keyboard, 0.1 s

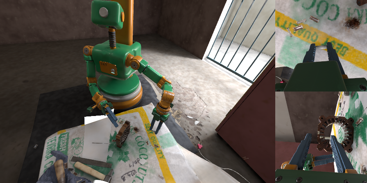R -88 559 396, 61 0 -79, 1 100 1, 46. L 125 625 396, -18 96 -21, -74 0 67, 27. Camera 661, 3 65 76, 100 -5 0

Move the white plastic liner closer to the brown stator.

L> a1 f4 x2
